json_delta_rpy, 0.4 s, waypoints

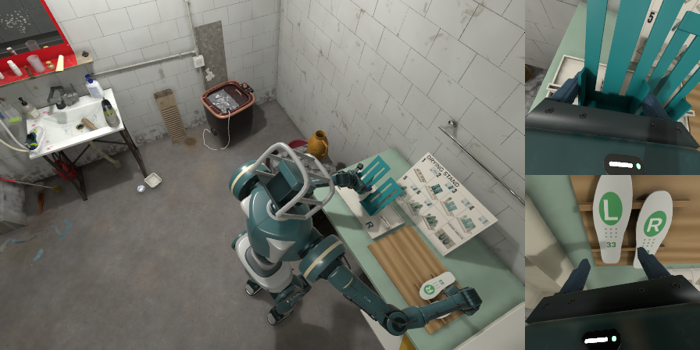R 466 -648 919, 31 -7 -95, 4 100 -6, 84. L 616 -13 939, 77 -18 -62, -22 -98 1, 94. Base. Camera -345 -361 2292, 35 44 -83, 78 -63 0

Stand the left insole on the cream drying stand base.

{"right": {"position": {"x": 3.9, "y": -3.1, "z": -30.0}, "rotation": {"roll": 2.2, "pitch": -0.3, "yaw": -8.0}, "grip": 0.74}, "left": {"position": {"x": 0.0, "y": 0.0, "z": -10.0}, "rotation": {"roll": 0.2, "pitch": 0.2, "yaw": -0.8}, "grip": 0.76}, "base": {"forward": -0.1, "left": 0.2, "turn_left": 0.0}}
